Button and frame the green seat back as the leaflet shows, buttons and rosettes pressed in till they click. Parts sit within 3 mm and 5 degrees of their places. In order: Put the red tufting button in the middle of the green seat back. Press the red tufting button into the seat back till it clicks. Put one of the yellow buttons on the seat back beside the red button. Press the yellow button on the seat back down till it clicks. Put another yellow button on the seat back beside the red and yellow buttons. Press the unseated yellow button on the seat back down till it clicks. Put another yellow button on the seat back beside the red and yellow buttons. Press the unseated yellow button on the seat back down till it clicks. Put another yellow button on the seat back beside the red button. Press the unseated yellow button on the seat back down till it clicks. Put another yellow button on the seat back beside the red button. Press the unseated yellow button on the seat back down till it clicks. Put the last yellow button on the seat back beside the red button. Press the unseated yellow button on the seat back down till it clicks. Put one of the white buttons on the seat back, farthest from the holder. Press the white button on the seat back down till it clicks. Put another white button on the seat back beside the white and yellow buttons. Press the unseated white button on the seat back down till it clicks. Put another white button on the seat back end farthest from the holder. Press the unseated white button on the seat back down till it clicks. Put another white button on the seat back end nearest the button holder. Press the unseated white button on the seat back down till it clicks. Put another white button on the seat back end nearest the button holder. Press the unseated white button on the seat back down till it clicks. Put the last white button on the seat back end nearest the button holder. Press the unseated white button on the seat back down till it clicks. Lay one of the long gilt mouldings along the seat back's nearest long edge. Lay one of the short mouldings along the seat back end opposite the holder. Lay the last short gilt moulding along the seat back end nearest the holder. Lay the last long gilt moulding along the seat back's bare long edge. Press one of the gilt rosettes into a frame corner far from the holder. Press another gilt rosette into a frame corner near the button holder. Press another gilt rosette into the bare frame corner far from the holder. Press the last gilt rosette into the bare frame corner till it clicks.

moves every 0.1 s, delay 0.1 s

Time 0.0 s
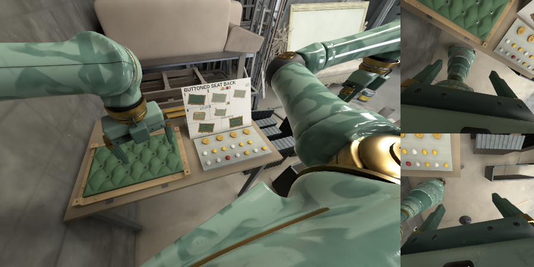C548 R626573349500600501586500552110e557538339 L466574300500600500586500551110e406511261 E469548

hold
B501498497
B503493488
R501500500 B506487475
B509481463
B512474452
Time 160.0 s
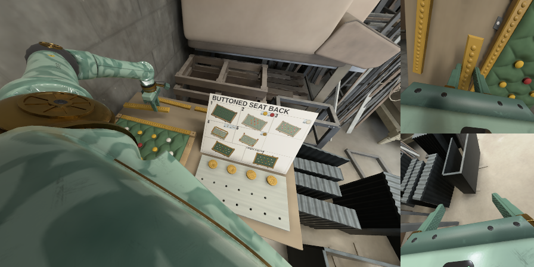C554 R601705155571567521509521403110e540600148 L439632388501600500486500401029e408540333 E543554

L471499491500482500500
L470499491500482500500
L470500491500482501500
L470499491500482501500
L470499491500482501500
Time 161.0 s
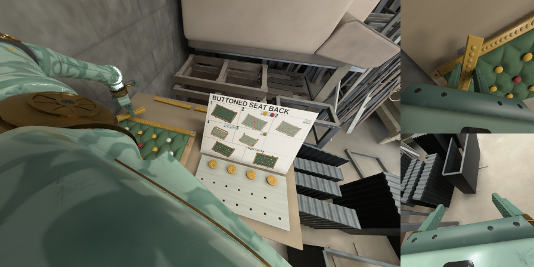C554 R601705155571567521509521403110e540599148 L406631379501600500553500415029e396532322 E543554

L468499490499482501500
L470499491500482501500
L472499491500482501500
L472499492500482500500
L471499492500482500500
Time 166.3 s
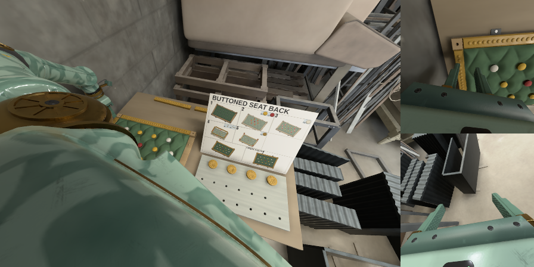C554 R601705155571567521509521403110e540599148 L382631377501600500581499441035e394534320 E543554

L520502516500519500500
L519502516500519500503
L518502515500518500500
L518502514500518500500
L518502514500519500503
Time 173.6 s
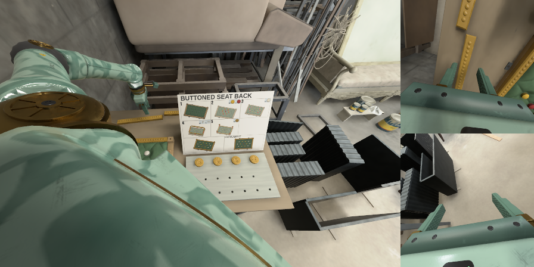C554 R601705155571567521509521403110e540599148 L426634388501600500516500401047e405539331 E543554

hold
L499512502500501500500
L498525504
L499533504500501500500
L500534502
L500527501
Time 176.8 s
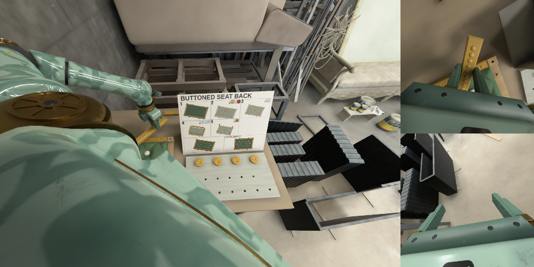C554 R601705155571567521509521403110e540600148 L445631354501600500580500440029e396534322 E543554

L515500474499481500500
L516499473499481500500
L516499472500481500500
L516500471500481500500
L516500471499481500500
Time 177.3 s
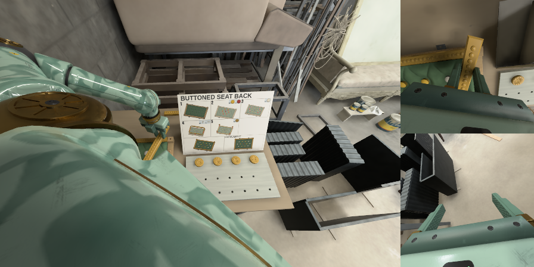C554 R601705155571567521509521403110e540599148 L455631337500600500597500476029e397534323 E543554

L516500472499482500500
L515500474500483500500
L512499479500486500500
L508499485499490500500
L505500492
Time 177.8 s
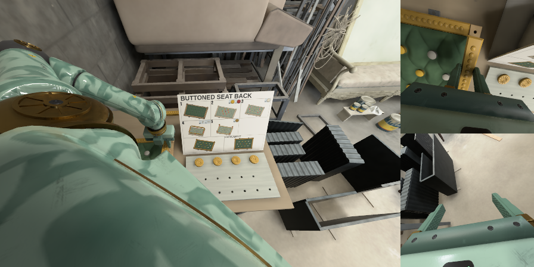C554 R601705155571567521509521403110e540599148 L462631325500600500600500504029e400537327 E543554

hold
hold
hold
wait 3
L501509503504500500500
L501519506507501500500
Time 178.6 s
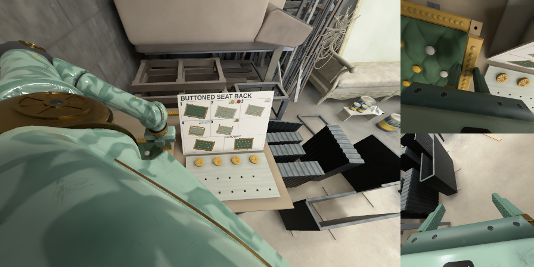C554 R601705155571567521509521403110e540599148 L462631324500600499600500505029e401537328 E543554

L501522505
L501519502501500500500
L500513498
L500507495
L501502494
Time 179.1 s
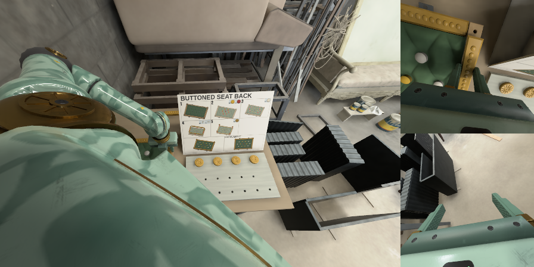C554 R601705155571567521509521403110e540599148 L463641326500600506600500505029e406542332 E543554

L501501495499500500500
L500502497498500500500
L500503498497500500500
L500503498497500500500
L500503498497500500500
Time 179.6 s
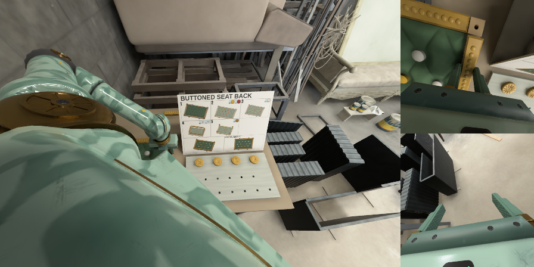C554 R601705155571567521509521403110e540599148 L463643324500600504600500505029e407543332 E543554

L500504498497500500500
L500504498498500500510
L500502498499500500506
L498500499
L499492500
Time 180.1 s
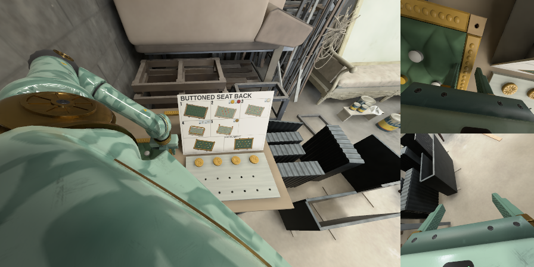C554 R601705155571567521509521403110e540599148 L463645324500600501600500505034e407544333 E543554

L499483500
L500475501
L501470501
L500474501
L500482501
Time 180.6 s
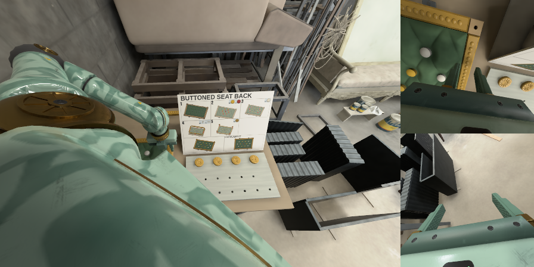C554 R601705155571567521509521403110e540599148 L463633324500600501600500505035e402538328 E543554

L500491501
L500497500
hold
hold
hold
L497500507500504500500
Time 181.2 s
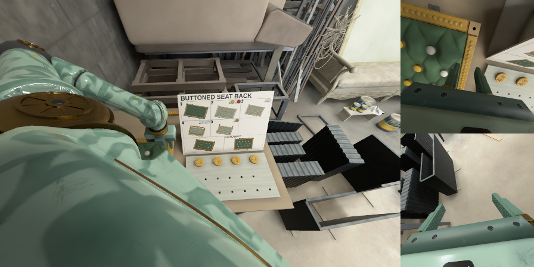C554 R601705155571567521509521403110e540599148 L463630324500600501600500504035e401537328 E543554

L494501514500509500500
L491501520500513500500
L489501525500516500500
L487502528500518500500
L487502528500518500500e495498495
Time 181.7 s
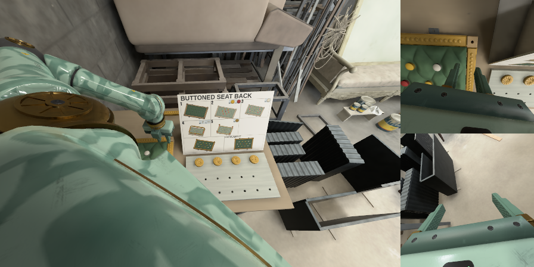C554 R601705155571567521509521403110e540599148 L458630334500600500598500483035e399535326 E543554

L487502528500518500500e496500496
Re501500501 L486501529500519500504e497501497
L487501529500519500500
L488502528500518500503
L487502527500518500500
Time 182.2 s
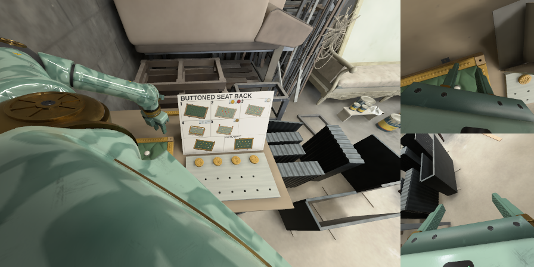C554 R601705155571567521509521403110e540599148 L451632350501600500587499450042e397535324 E543554

L486501528500519500504
L487502528501519500500
L487502529501518501500
L487501528500518501500
L487501528500519500500
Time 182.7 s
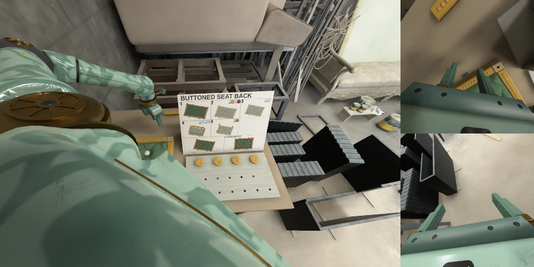C554 R601705155571567521509521403110e540599148 L444633366501600500564499423046e399536326 E543554

L487502528500519500500
L487502528501518500500
L488501528501518500500
L489501526500517500500
L491501520500513501500
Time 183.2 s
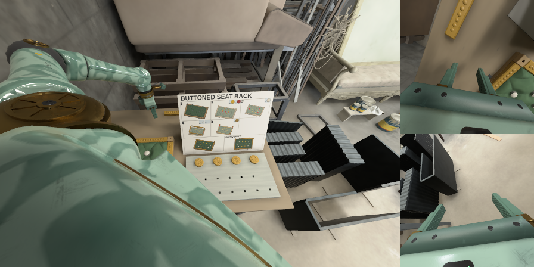C554 R601705155571567521509521403110e540599148 L437634381501600499534499406046e404538330 E543554

L493501514501509501500
L496500507501505500500
hold
hold
hold
B500501495
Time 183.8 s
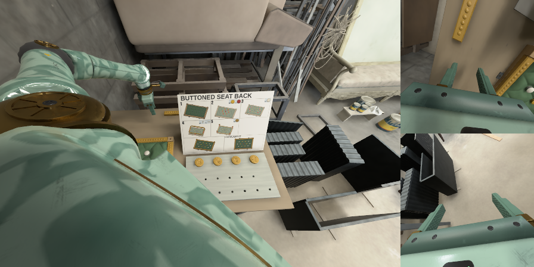C554 R601705155571567521509521403110e540599148 L435634387501600500523499403046e407539333 E543554

B500505481
B500510464
B500513451
B500514448
B500512457
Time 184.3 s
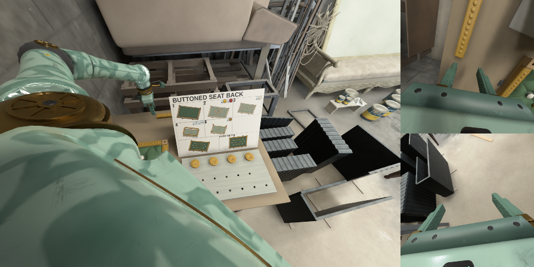C554 R601705155571567521509521403110e540599148 L435634387501600500523500403046e406539333 E543554

B500508472
hold
hold
hold
hold
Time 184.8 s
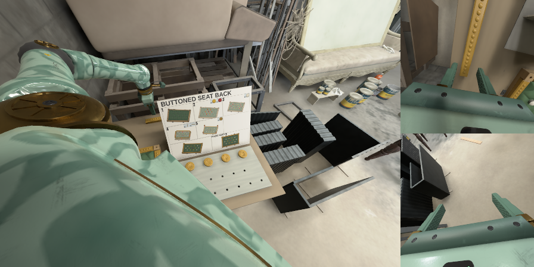C554 R601705155571567521509521403110e540599148 L435634386500600500523499403046e406539333 E543554

hold
L512502503
L526504505
L539507508
L548509511
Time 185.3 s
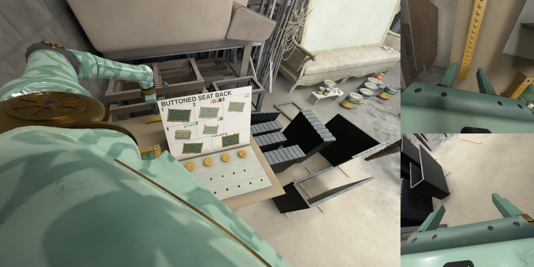C554 R601705155571567521509521403110e540599148 L440635388501600499523499403046e410541335 E543554

L551512511
L547515510
L531523506
L512530502
L502526501
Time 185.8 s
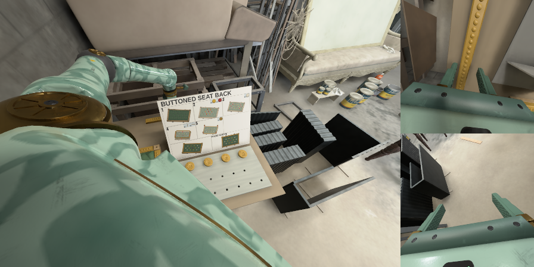C554 R601705155571567521509521403110e539599148 L464644392500600499523499403046e427549344 E543554

L500518500
L500509500
hold
hold
L499499500501500500460
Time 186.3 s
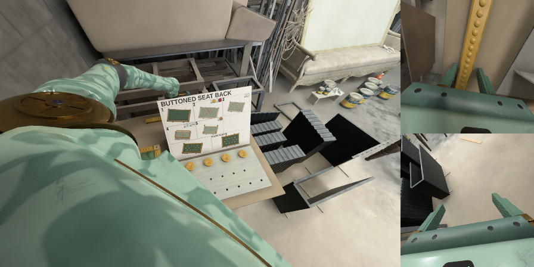C554 R601705155571567521509521403110e540599148 L465652393501600499523499403046e432554344 E543554

L499499500500500500460
L500499500500500500460
L501499500500500500490
L500497500500500500490
L500488500500500500490
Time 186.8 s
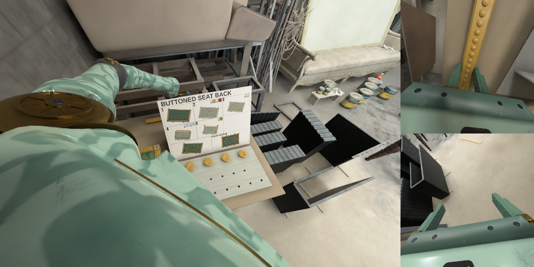C554 R601705155571567521509521403110e540599148 L464652392501600500523500403029e431554344 E543554

L500475500
L499461499e483477498
L494454498
L478464495
L460479491
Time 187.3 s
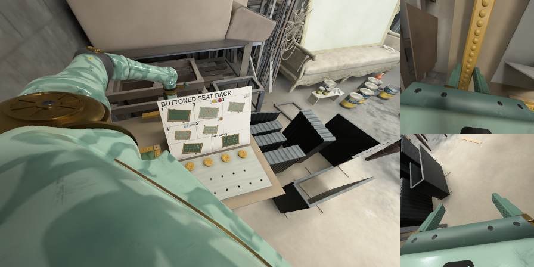C554 R601705155571567521509521403110e540600148 L463637392500600500523500403029e424546343 E543554

L450490486500502500500
L449497483500503500500
L450499481499505500500
L451499478499507500500
L453499475500509500500
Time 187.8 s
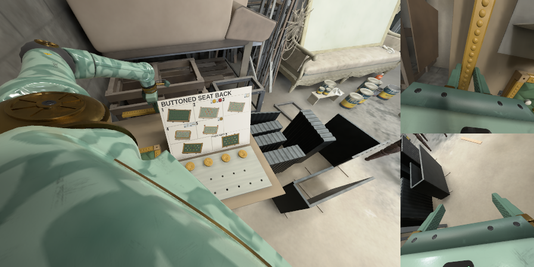C554 R601705155571567521509521403110e540600148 L438631385500600500518500402029e406539332 E543554

L454499471500510500500e473486472
L456499469500510500500e475488470
L457499468500510500500e478489470
L457500467500509500500e480489469
L459500465499509500500
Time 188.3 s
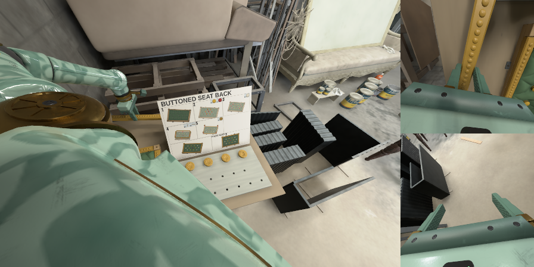C554 R601705155571567521509521403110e540599148 L413631369501600500499500400029e392531316 E543554

L462499461499508500500
L468499458500507500500
L479499453500507500500
L493499451500507500500e490489465
L514499455500506500500e494489473
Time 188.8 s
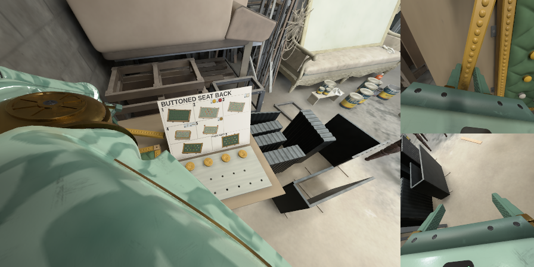C554 R601705155571567521509521403110e540600148 L395631348501600500484500401029e383524298 E543554

L533499463499505500500e499490489
L544499473499505500500e501495500
L550500481499504500500e502503509
L552500487500503499500e503509515
L553500491500503499500e504512521
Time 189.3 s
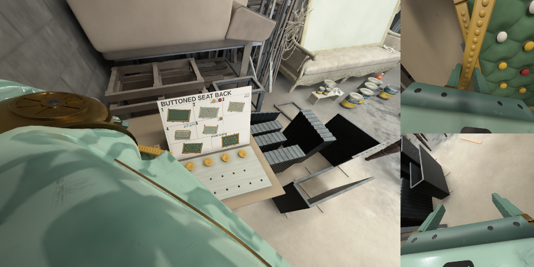C554 R601705155571567521509521403110e540599148 L412631329500600500474500403029e382521292 E543554

L553499493e507516527
L551499495
L540500497500501499500
L527500498
L514499499
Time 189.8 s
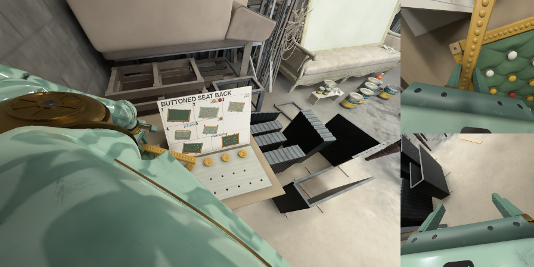C554 R601705155571567521509521403110e540599148 L438631325500600500471500404029e386528307 E543554

hold
hold
hold
B499499502
B496495510
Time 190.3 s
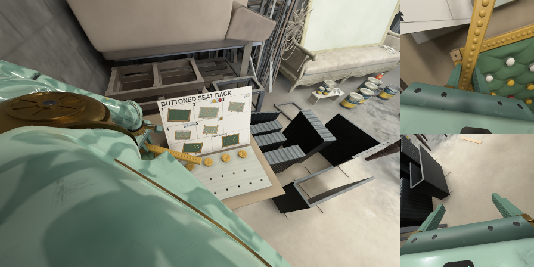C554 R601705155571567521509521403110e540599148 L442631325501600500471500404029e388530310 E543554

L500499499 B491489521
B487483532
B483477541
B480473549
L501499499 B477470555
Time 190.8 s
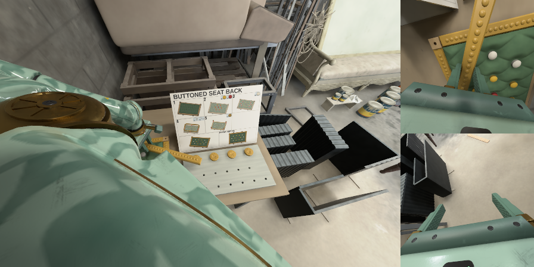C554 R601705155571567521509521403110e538599149 L442631325501600500471500404029e389530313 E543554

B476467560
B475465563
B475465563
B475467560
B477469557
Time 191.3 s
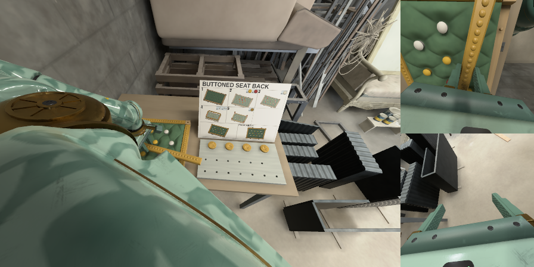C554 R601705155571567522509521403110e540599148 L442631325501600500471500404029e388530310 E543554

B480472551
B482476543
B486482534
B490487524
B494493513
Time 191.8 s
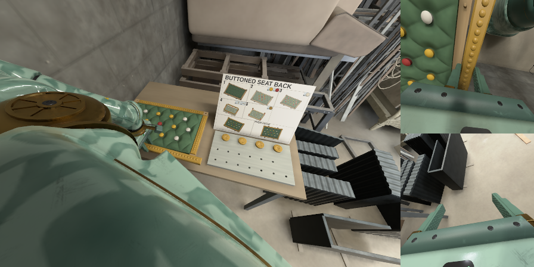C554 R601705155571567522509522403110e539599149 L442631325501600500471501404029e388530312 E543554

hold
hold
hold
hold
hold
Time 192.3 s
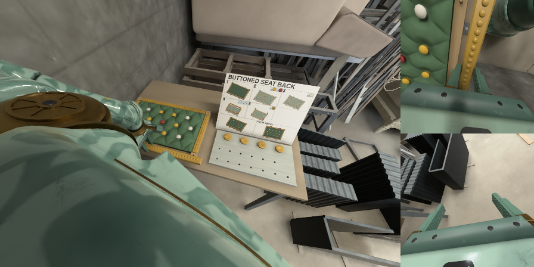C554 R601705155571567521509521403110e540599148 L442631325501600500471500404029e388530309 E543554

L492499508
L482499519
L474500528500499500500
L469500533e496497491
L474499528500499500500
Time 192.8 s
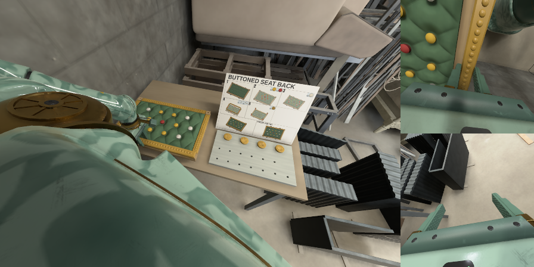C554 R601705155571567521509521403110e540599148 L433631334501600500471500404029e387528307 E543554

L481499520
L490499510
L497499503
hold
hold
hold
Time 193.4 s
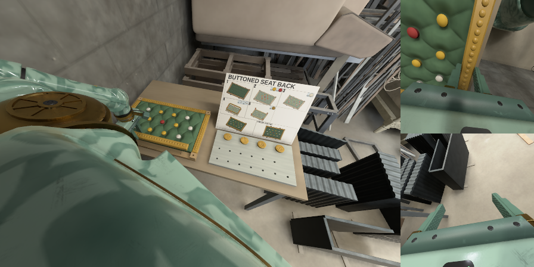C554 R601705155571567521509521403110e540599148 L426631342501600500472500404029e386527306 E543554

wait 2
L502511499501501502500
L502521498501501504500
L501523498
L501519499500500501500
L503513498
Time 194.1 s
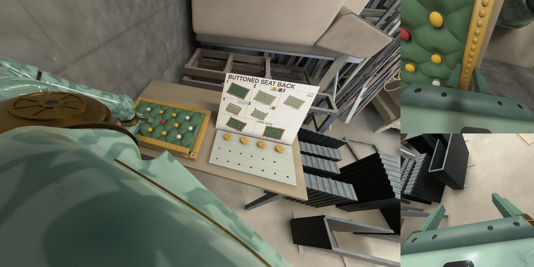C554 R601705155571567521509521403110e540599148 L427638341497600501471500404029e389530312 E543554

L505507498
L505503498
L504502499500500499500
L502503499500500498500
L502504499499500497500
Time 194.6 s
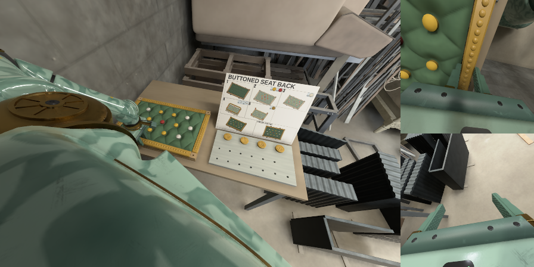C554 R601705155571567521509521403110e540599148 L429643340497600501471500404029e391532316 E543554

L502504500
L502504500500500498510
L502502499500500499505
hold
hold
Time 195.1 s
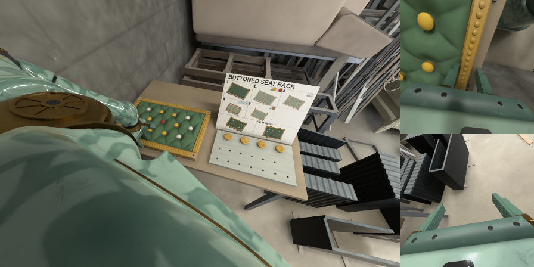C554 R601705155571567522509522403110e540599149 L429645340500600500471500404034e392532317 E543554

L500500502
L499493502
L499484502e491495486
L499474500e488493479
L499470499
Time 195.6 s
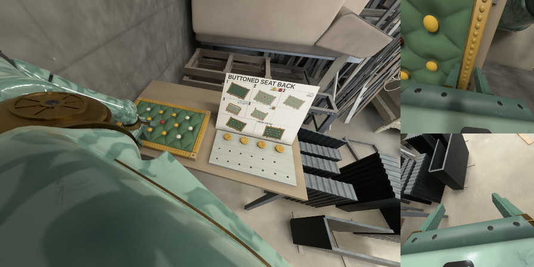C554 R601705155571567521509521403110e540599148 L429641340500600500471500404034e390531313 E543554

L499474500
L500482500
L500491500
L500497500
hold
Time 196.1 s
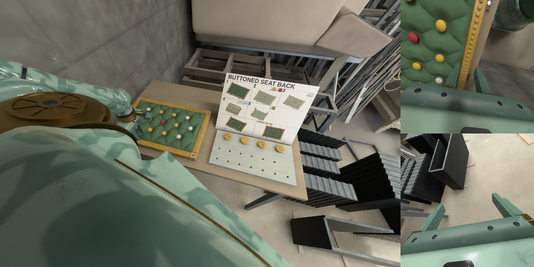C554 R601705155571567521509521403110e540599148 L429630340500600500471500404034e386527306 E543554

hold
hold
L509500501500496500500
L521500502500491500500
L532501504500487500500
L540502504500484500503
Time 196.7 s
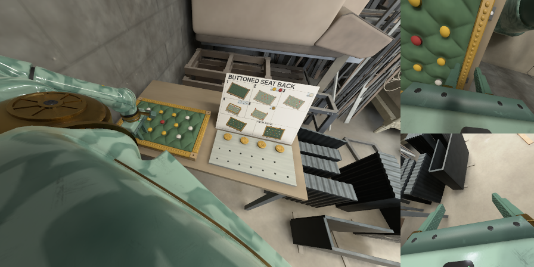C554 R601705155571567521509521403110e540599148 L435630341500600500480500402034e388528309 E543554

L544502504500482500500
L545501505500482500513
L544501504500482499500
L545502504500481499512
L545502504500481500500
